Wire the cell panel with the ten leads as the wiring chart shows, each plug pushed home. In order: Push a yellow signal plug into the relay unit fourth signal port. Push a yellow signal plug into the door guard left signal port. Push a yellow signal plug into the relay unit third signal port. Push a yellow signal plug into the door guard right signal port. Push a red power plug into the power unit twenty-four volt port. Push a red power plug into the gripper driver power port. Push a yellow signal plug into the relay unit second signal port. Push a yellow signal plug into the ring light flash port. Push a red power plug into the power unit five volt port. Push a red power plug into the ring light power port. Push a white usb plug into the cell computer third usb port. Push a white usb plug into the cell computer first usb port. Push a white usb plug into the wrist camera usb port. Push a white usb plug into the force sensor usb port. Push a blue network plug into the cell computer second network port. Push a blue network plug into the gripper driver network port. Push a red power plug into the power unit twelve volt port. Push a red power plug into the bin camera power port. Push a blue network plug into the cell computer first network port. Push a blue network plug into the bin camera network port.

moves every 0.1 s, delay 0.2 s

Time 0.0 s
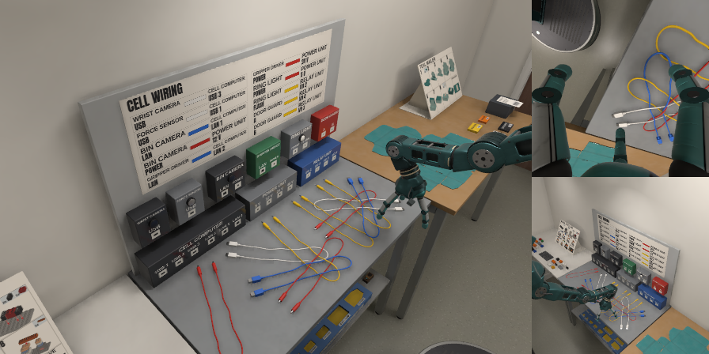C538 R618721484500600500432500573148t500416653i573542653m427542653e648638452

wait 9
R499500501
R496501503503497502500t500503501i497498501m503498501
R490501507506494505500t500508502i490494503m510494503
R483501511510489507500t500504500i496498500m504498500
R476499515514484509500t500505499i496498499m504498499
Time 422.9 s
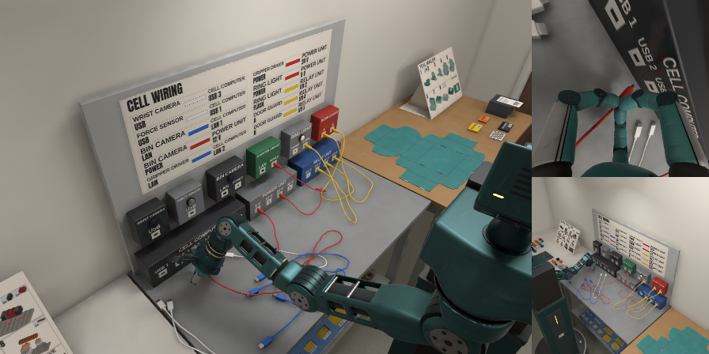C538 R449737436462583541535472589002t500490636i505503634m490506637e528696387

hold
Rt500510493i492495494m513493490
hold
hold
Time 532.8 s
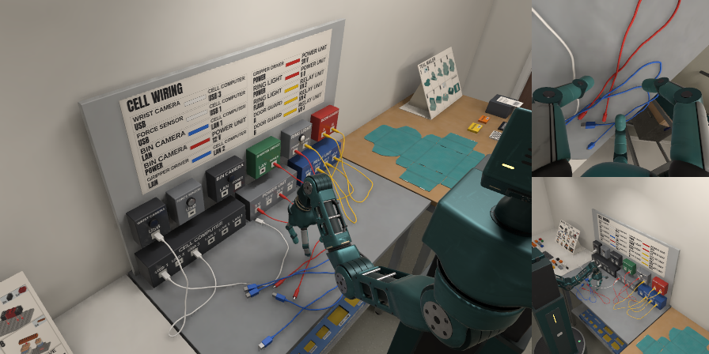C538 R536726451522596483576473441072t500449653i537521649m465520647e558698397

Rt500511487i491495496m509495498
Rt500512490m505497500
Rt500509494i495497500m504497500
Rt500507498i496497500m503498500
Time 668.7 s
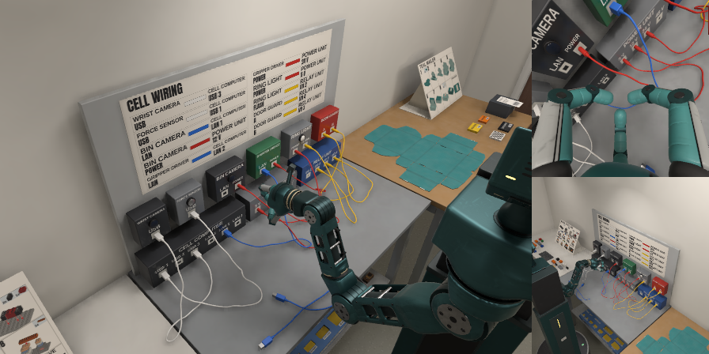C538 R504697464472573562571559462024t500480637i518510637m482510637e558719392

B553500504
B547500504
B536500503
B521500502
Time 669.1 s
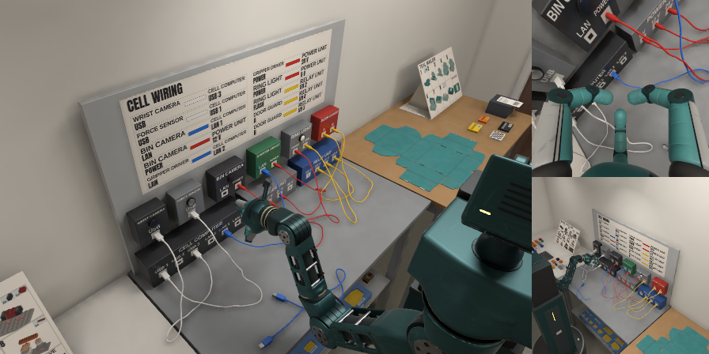C538 R486697446472573562572559463024t500480637i518510637m482510637e543718377

hold
hold
hold
hold
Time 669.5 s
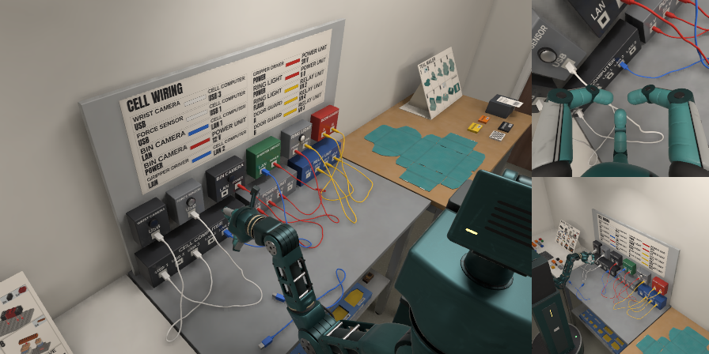C538 R481697440472573562572559463024t500480637i518510637m482510637e535719369

hold
hold
hold
hold
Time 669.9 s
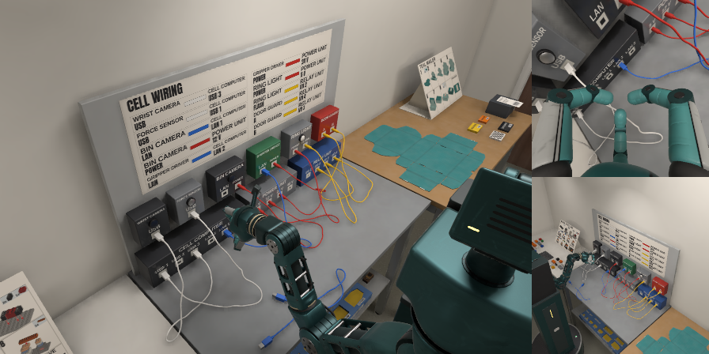C538 R481697441471573562572559463024t500480637i518510637m482510637e535719369

R504503494498498499500
R508506485496495498500
R514510475493491496500
R520514467489485494500
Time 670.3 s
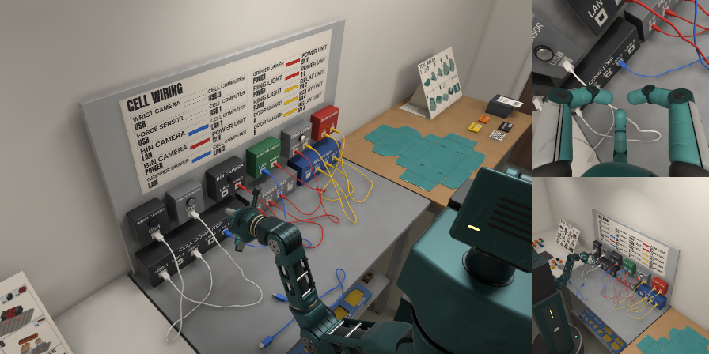C538 R482698439471575560573557464024t500480637i518510637m482510637e536719369

R525519460484478493500
R527521456481472493500
R528521455482467496500
R528522455483464500500
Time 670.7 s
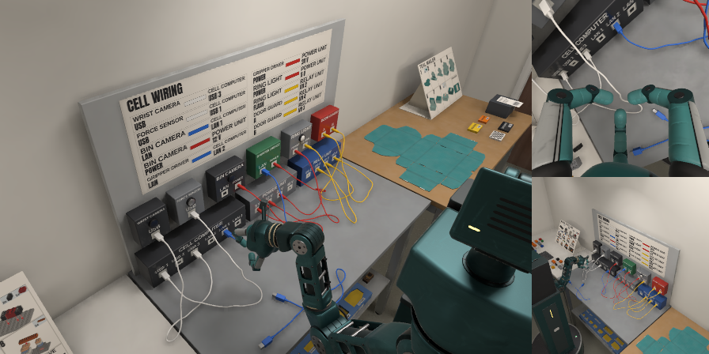C538 R491705423465586537586545476024t500480637i518510637m482510637e542721371

R528523455485464505500
R528525455487465510500
R526531456490469514500
R521536459493473515500
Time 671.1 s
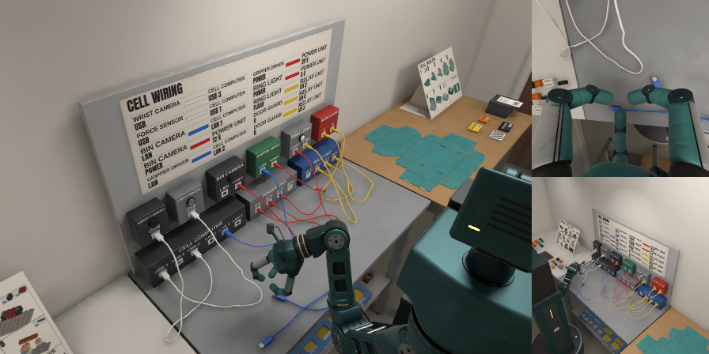C538 R503715403454589496588546513024t500480637i518510637m482510637e555725372

R510539468495482512500
R499538479497490508500
R494528488
R494517494
